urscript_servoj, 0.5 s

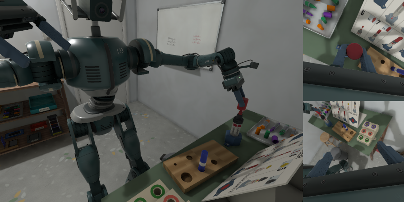R joints 81 68 -22 126 -65 92 27, 335 -211 449, 47 57 -68, 68 -72 -13, 110. L joints 51 75 -38 109 -116 82 42, 501 433 219, 51 13 -85, 26 -97 1, 32. Torso joints 386. Base. Camera 738 -234 496, -72 55 -43, 60 80 2
servoj([1.4222, 1.1907, -0.3867, 2.1994, -1.1341, 1.6067, 0.4662]) # right
rq_move(0) # right
servoj([0.8825, 1.3078, -0.6595, 1.8940, -2.0298, 1.4316, 0.7358]) # left
rq_move(180) # left
set_torso([0.386])
set_base([0.000, 0.000, 0.0000])

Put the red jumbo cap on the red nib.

servoj([0.8655, 1.3449, -0.6512, 1.8794, -2.0091, 1.4058, 0.7214]) # left
rq_move(208) # left
